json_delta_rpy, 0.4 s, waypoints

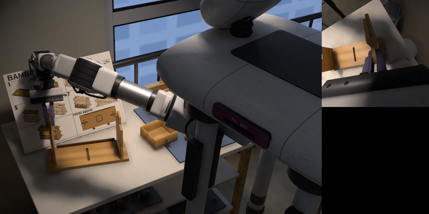R 766 217 152, -52 25 -82, 46 89 -2, 8. Base. Camera -370 738 1081, 60 -55 -58, -66 -75 3

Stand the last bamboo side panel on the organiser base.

{"arm": {"position": {"x": 0.0, "y": 0.2, "z": -5.9}, "rotation": {"roll": 0.7, "pitch": -0.1, "yaw": 0.0}, "grip": 0.00}}
